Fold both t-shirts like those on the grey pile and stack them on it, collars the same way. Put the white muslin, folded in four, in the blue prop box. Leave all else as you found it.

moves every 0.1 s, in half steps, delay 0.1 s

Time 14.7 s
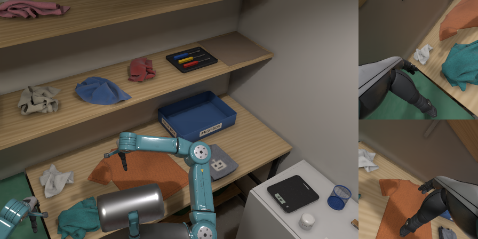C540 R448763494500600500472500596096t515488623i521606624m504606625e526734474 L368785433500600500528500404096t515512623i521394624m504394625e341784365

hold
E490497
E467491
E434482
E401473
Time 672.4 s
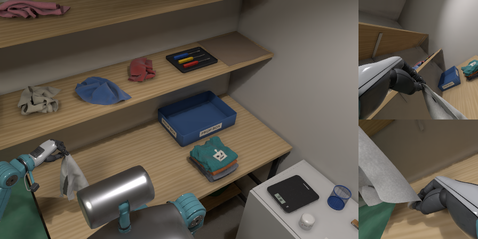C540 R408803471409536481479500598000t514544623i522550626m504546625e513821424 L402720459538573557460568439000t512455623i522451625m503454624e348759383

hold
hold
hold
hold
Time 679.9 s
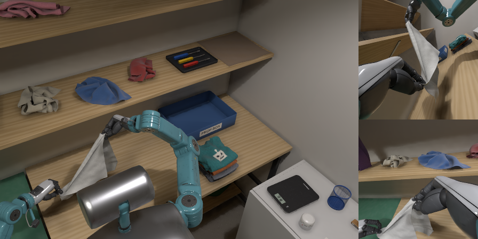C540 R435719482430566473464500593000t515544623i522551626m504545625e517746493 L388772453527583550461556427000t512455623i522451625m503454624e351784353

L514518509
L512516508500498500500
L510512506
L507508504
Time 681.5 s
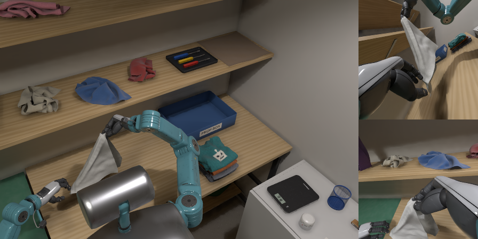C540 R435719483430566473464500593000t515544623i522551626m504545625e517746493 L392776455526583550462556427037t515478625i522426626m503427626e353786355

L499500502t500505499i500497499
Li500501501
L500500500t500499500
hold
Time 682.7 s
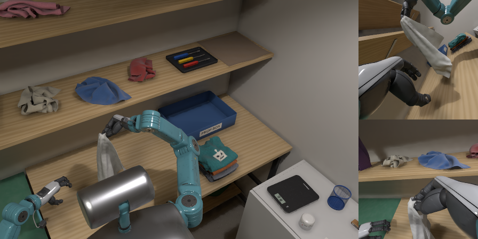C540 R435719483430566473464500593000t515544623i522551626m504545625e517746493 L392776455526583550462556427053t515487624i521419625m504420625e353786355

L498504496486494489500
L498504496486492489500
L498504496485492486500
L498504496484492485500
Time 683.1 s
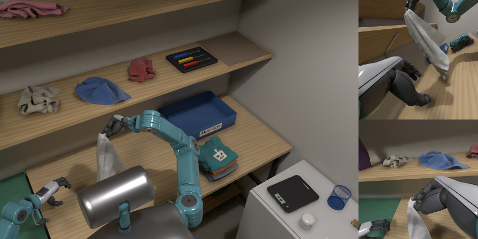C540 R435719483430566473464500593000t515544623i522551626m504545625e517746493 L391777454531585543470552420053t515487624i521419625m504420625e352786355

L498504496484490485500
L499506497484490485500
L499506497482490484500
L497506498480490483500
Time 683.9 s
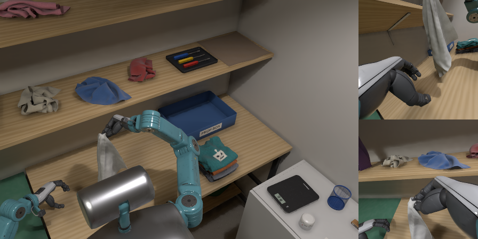C540 R435719483430566473464500593000t515544623i522551626m504545625e517746493 L391780452548584526494532405053t515487624i521419625m504420625e351785357

L497508501479488482500
L497508501479488482500
L497506501480490483500
L497508501480490483500
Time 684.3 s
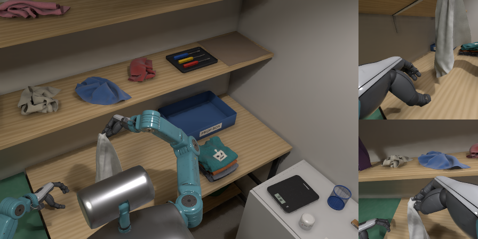C540 R435719483430566473464500593000t515544623i522551626m504545625e517746493 L391781452558580517506517402053t515487624i521419625m504420625e351784358

L500508500480488480500
L500508500481488481500
L500506500490484486500
L501506498498478489500
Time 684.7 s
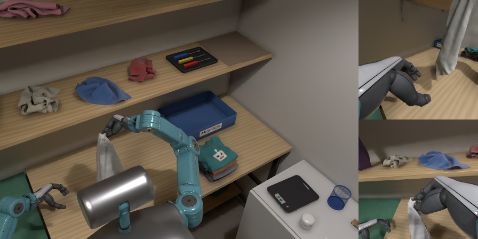C540 R435719483430566473464500593000t515544623i522551626m504545625e517746493 L391783452567573512516501401053t515487624i521419625m504420625e351784360

L504506500502474489500
L506506502504476490500
L508506503504478493500
L510506504504478493500
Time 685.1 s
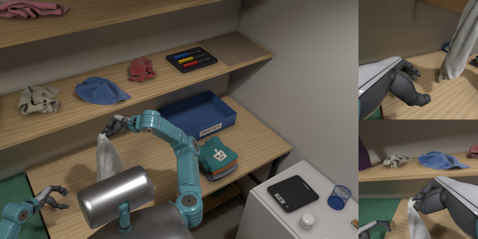C540 R435719483430566473464500593000t515544623i522551626m504545625e517746493 L392784453569568525533501406053t515487624i521419625m504420625e353786355

L512506503503478492500
L512506503503480492500
L510506504502482494500
L507504504502484494500
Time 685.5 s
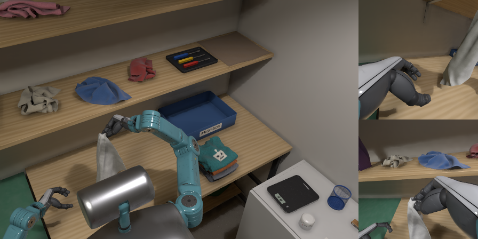C540 R435719483430566473464500593000t515544623i522551626m504545625e517746493 L394785454568564537548501412053t515487624i521419625m504420625e355790353

L506502502
L502502501500496500500
hold
L500500500
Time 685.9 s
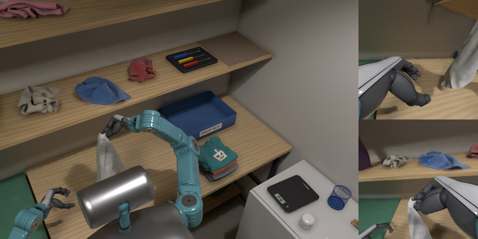C540 R435719483430566473464500593000t515544623i522551626m504545625e517746493 L395785455566562541553500415053t515487624i521419625m504420625e357792353

hold
hold
hold
hold
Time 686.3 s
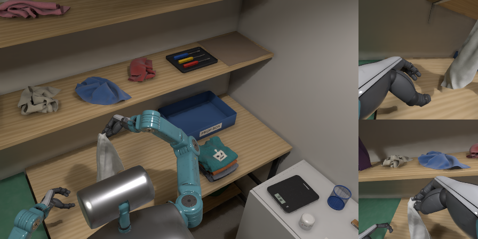C540 R435719483430566473464500593000t515544623i522551626m504545625e517746493 L395785455566562541553500415053t515487624i521419625m504420625e357792353

hold
hold
hold
hold
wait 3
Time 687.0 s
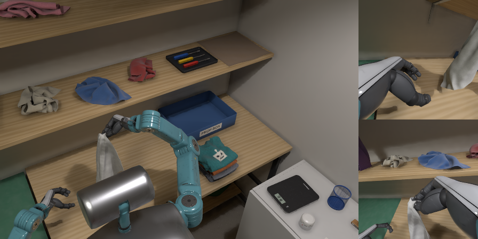C540 R435719483430566473464500593000t515544623i522551626m504545625e517746493 L395785455566562541553500415053t515487624i521419625m504420625e357792353

hold
hold
hold
hold
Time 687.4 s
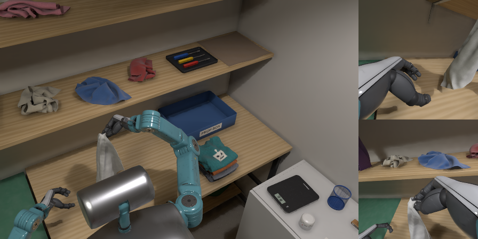C540 R435719483430566473464500593000t515544623i522551626m504545625e517746493 L395785455566562541553500415053t515487624i521419625m504420625e357792353

hold
hold
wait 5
R498500503500506500500 L504496500501500498500t500503500i500497500m500497500
R497500505500510500500 L512490500502498497500
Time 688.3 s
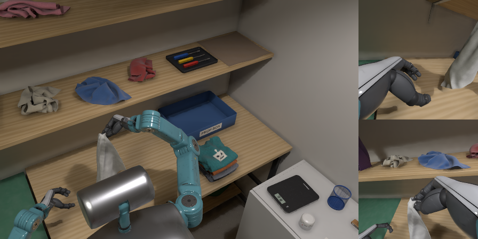C540 R435719483430566473464500593000t515544623i522551626m504545625e517746493 L395785455566562541553500415053t515487624i521419625m504420625e357792353

R494500506500512500500 L514486500503496495500i500498500
R494500506500514500500e503482499 L516486501503494495500
R492500505500516500500e507478500 L516486501503494495500
R493500507500518500500e503478499 L518486502505496496500
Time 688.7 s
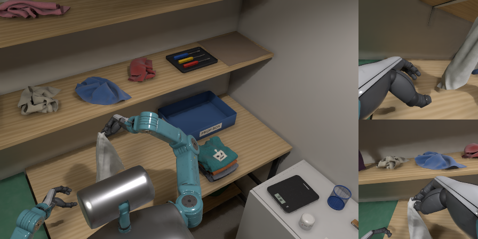C540 R434719484428566479472500596000t515544623i522551626m504544625e516743493 L398782455567559544555500417058t515490624i521417625m504417625e358794354

R493502507500518500500e506474499 L518486502505496496500
R492502509500520500500e508470498 L521486501503494495500
R493500507499520502500e499474497 L522484502504494493500
R492500505499520502500e495474497 L522484502504494493500
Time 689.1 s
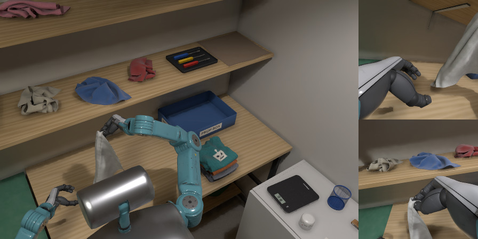C540 R432719486426566490486500599000t515544623i522551626m504544624e517738493 L402779455567556549558501419058t515490624i521417625m504417625e360796357

R491502506500520500500e496468495 L519486503504494493500
R491502506500520500500e502462494 L519486503504494493500
R494500506500522500500e495462492 L522486502503494495500
R494500506500522500500e495462492 L522486502503494495500
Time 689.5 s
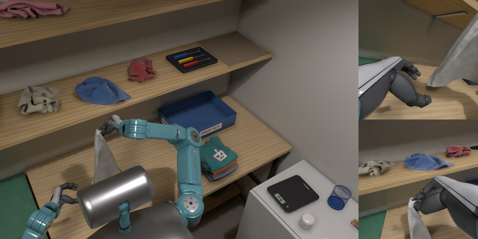C540 R430720488425566500501500600000t515544623i522551626m504544624e517731492 L406776456568551554562500422058t515490624i521417625m504417625e363799360

R492500505500520500500e496458488 L521486504505494496500
R492500505500520500500e495462490 L520488506504494498500
R493500503500520500500e487462487 L522488507502494497500
R493502503500520500500e487464487 L519490507502494497500
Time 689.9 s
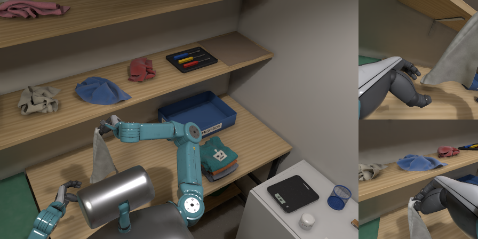C540 R429719489425566512516500599000t515544623i522551626m504544624e516723490 L411773457566547558566501424058t515490624i521417625m504417625e367801365

R493502503500520500500e488462485 L511494505
R495500504500518500500e491464485
R497500501500512500500
hold
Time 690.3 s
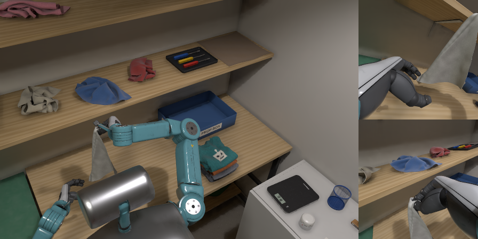C540 R427720490428566523530500595000t515544623i522551626m504544624e513715487 L414771458565546560568500426058t515490624i521417625m504417625e369802369

hold
hold
R500500500
hold
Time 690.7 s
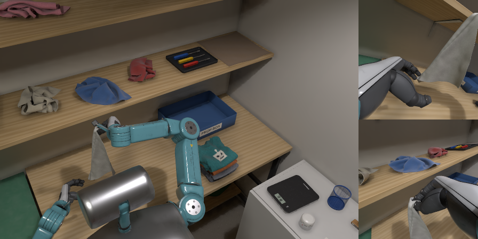C540 R427720490428566524532500595000t515544623i522551626m504544624e513714487 L414771458566546560567500426058t515490624i521417625m504417625e369803369

hold
hold
hold
hold
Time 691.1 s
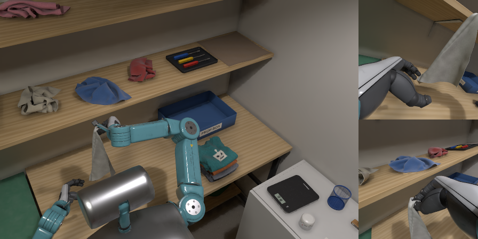C540 R427720490428566524532500595000t515544623i522551626m504544624e513714487 L414771458566546560567500426058t515490624i521417625m504417625e369803369

hold
hold
hold
hold
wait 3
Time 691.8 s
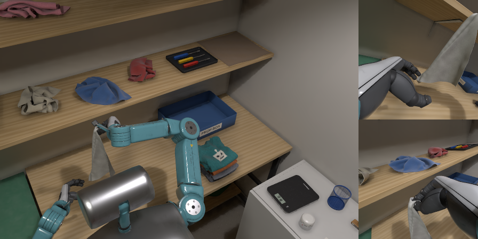C540 R427720490428566524532500595000t515544623i522551626m504544624e513714487 L414771458566546560567500426058t515490624i521417625m504417625e369803369

hold
hold
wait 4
L507496504501500498500t500494500i500505500m500505500
L516494508502502497500
